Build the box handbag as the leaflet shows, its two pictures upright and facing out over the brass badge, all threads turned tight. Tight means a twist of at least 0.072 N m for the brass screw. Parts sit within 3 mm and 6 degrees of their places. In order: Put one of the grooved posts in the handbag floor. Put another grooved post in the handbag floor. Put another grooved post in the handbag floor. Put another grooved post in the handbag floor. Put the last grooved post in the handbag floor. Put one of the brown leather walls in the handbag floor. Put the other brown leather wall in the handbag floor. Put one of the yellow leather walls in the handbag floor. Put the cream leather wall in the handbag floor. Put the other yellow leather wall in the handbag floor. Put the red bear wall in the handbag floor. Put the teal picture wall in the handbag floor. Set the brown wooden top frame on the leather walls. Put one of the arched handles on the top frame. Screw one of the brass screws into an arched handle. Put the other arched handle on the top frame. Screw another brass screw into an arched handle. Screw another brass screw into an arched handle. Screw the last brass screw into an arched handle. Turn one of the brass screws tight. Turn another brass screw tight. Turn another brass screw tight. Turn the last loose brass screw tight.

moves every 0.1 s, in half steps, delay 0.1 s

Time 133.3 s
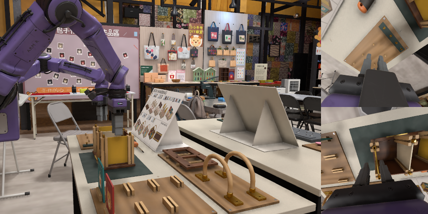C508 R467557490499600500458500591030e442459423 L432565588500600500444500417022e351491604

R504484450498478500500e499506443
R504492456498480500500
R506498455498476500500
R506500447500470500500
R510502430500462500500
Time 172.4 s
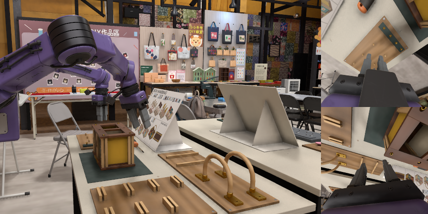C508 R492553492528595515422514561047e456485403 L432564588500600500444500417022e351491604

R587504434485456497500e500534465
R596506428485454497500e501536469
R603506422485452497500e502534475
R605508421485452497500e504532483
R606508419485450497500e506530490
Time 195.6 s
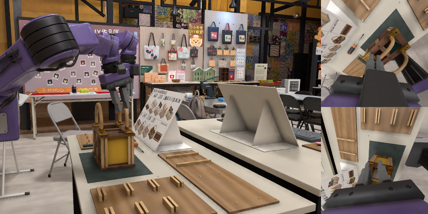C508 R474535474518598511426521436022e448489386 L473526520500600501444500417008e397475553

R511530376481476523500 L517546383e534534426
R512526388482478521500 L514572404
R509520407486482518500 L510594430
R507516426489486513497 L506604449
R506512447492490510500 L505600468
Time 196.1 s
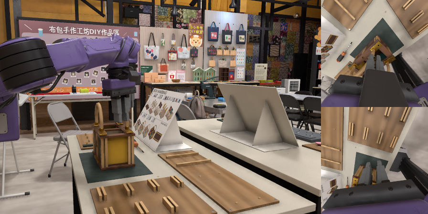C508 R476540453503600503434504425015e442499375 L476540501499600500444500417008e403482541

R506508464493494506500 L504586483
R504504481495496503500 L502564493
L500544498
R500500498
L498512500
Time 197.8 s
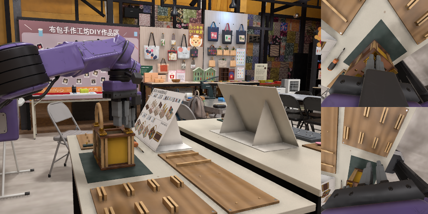C508 R477542448500600500436500423015e441501373 L477554498501600500444500417008e405488540

hold
hold
L500500500500500500500
hold
L502500500
hold
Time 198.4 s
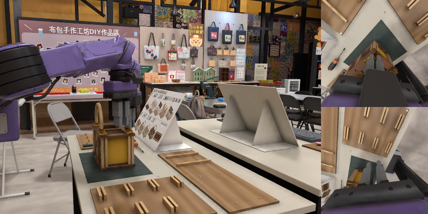C508 R477542448500600500436500423015e441501373 L477554499500600500444500417008e405488540

L502502501
L500504502
hold
L500506502
L500504500
L500504502
hold
L500504500
hold
L499502502
hold
L501504504
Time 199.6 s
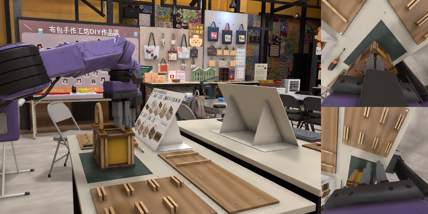C508 R477542448500600500436500423015e441501373 L477554498501600500444500417008e405488540

L503504503
L502502501
L504502501
L504504499
L501504498
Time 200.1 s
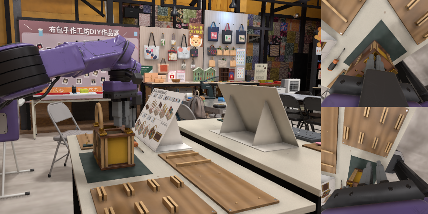C508 R477541448500600500436500423015e441501373 L478554499500600500444500417008e405488539

hold
L497504495
L497504495
L495502495
hold
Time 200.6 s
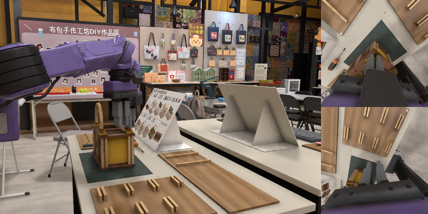C508 R477542448500600500436500423015e441501373 L477554498501600500444501417008e405488539

L496504499
L499502502
L500502502
L500502502
hold
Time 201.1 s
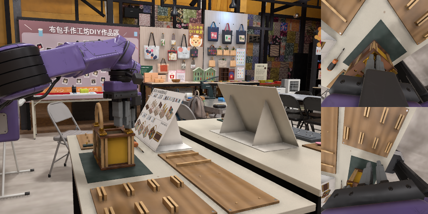C508 R477542448500600500436500423015e441501373 L477555498500600500444500417008e405488540

L500504500
L500504500
L500506500
hold
L500504500
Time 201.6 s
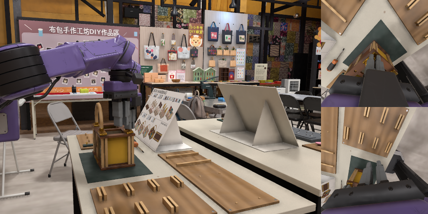C508 R477542448500600500436500423015e441501373 L477555498500600500444500417008e405488540

L500504500
L500504500
L500506502
hold
L500508502
L500506502
hold
L500504500
hold
L500500500
hold
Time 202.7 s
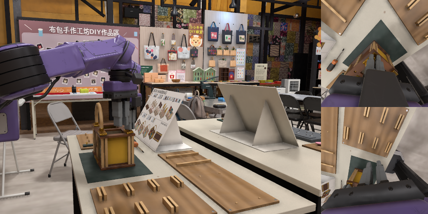C508 R477542448500600500436500423015e441501373 L477556498500600500444500417008e405488539

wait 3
L500496502
L500490502
L500486502
L500486500
hold
hold
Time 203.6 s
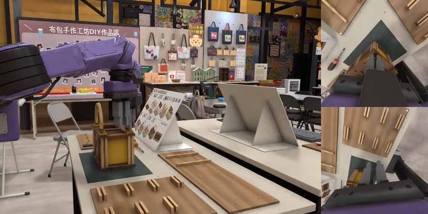C508 R477542448500600500436500423015e441501373 L477554498500600500444500417008e405487539

L500498500
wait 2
L500502500
L502504501
L502510501
L503512503
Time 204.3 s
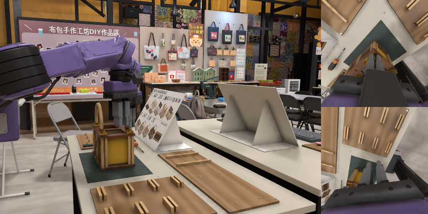C508 R477542448500600500436500423015e441501373 L478554498500600500444500417008e405488539

L500516502
L500500502
hold
hold
hold
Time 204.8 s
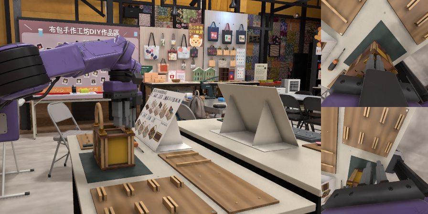C508 R477542448500600500436500423015e441501373 L478554498500600500444500417008e405488539

hold
L500500500
hold
L500498500
L500496500
hold
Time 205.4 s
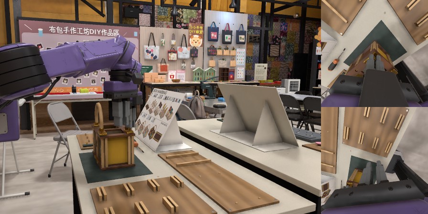C508 R477542448500600500436500423015e441501373 L478554498500600500444500417008e405488539

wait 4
L500500502
L500504502500498500500
L500510502
L500514502
L500516500
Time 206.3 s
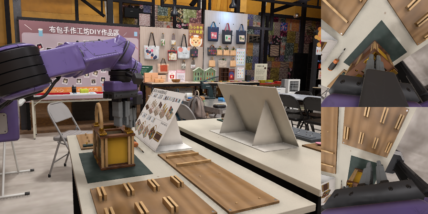C508 R477542448500600500436500423015e441501373 L478554499500600500444500417008e405488539

L500500500
hold
hold
hold
hold
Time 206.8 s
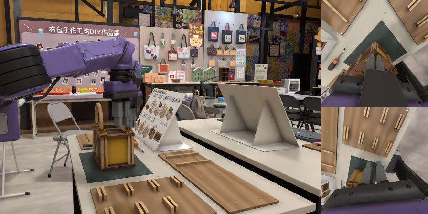C508 R477542448500600500436500423015e441501373 L478554499500600500444500417008e405488539

hold
hold
hold
L500502500
hold
hold
L500504500
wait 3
L498502500
L499502502
L500504502
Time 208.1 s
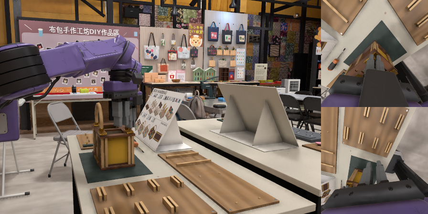C508 R477542448500600500436500423015e441501373 L478554499501600500444500417008e405487539

L502504501
L502504500
hold
L501502498
hold
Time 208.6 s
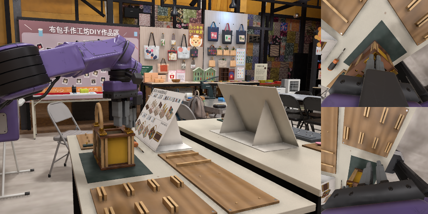C508 R477541448500600500436500423015e441501373 L478554499500600500444500417008e405488538

L500504498
L498504499
hold
L498502499
L496502501
